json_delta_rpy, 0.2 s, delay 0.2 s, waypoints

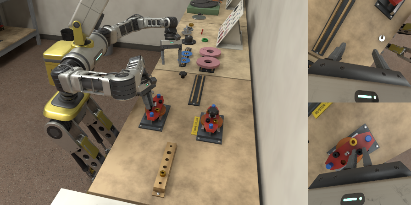R 367 -72 887, 31 -15 -94, -42 -91 0, 17. L 419 275 952, 11 -32 -94, -95 -33 0, 80. Base. Camera 582 -1145 1639, -15 82 -56, 98 18 1

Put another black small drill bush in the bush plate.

{"right": {"position": {"x": 0.0, "y": 0.0, "z": -10.0}, "rotation": {"roll": 0.1, "pitch": -0.5, "yaw": 0.0}, "grip": 0.08}, "left": {"position": {"x": 1.1, "y": 0.3, "z": -0.4}}}
